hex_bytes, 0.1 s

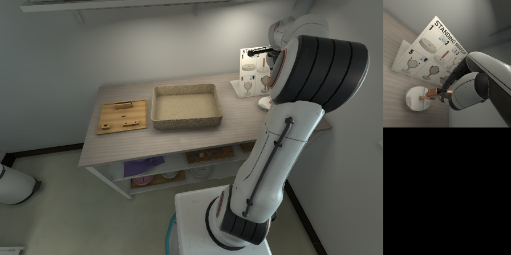R 421 488 713, 37 93 -4, 21 -4 98, 0, tips 22 52 176, 23 82 178, 9 64 89, -14 61 79, -31 59 73. Base. Camera 1526, 0 80 60, 100 0 0

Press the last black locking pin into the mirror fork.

800801807800800800FFF800800800800800800800800800800800800800800800800800800
